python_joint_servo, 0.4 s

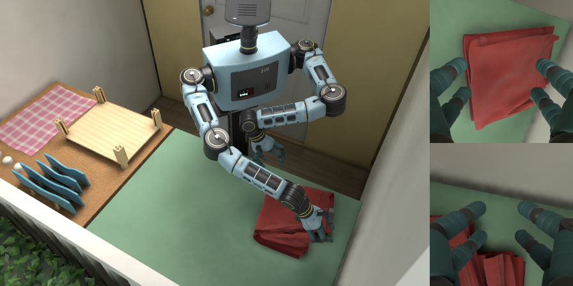R joints 76 6 -91 45 -86 41 -110, 669 37 144, 37 49 -79, 80 -61 0, 32, tips 19 -23 131, 19 25 131, -19 23 131, -19 -25 131. L joints 88 -2 -102 107 -103 106 162, 335 -9 186, 28 37 -88, 54 70 47, 70, tips 19 43 131, 19 -43 131, -19 -43 131, -19 43 131. Torso joints 745. Base. Camera 1121 -462 1282, -65 18 -74, 33 94 -6
right.servo_j([1.324, 0.109, -1.590, 0.781, -1.506, 0.723, -1.914])
right.gripper.move(0.032)
right.move_thumb(0.019, -0.023, 0.131)
right.move_index(0.019, 0.025, 0.131)
right.move_middle(-0.019, 0.023, 0.131)
right.move_ring(-0.019, -0.025, 0.131)
left.servo_j([1.545, -0.032, -1.777, 1.869, -1.806, 1.847, 2.828])
left.gripper.move(0.070)
left.move_thumb(0.019, 0.043, 0.131)
left.move_index(0.019, -0.043, 0.131)
left.move_middle(-0.019, -0.043, 0.131)
left.move_ring(-0.019, 0.043, 0.131)
torso.move(0.745)
base.move(0.000, 0.000, 0.000)

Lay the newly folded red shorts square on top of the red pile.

right.servo_j([1.331, 0.291, -1.707, 1.151, -1.684, 0.628, -1.610])
right.gripper.move(0.020)
right.move_thumb(0.019, -0.017, 0.131)
right.move_index(0.019, 0.018, 0.131)
right.move_middle(-0.019, 0.016, 0.131)
right.move_ring(-0.019, -0.018, 0.131)
